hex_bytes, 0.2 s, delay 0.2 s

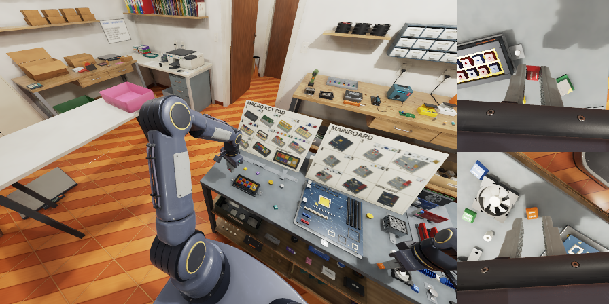R 558 639 87, 0 100 0, -99 0 -11, 24. L 13 624 490, 0 100 0, -65 0 76, 17. Base. Camera 695, 0 72 70, 100 0 0

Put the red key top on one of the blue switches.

800800800800800800C888117697F97FA809354FFF800800800
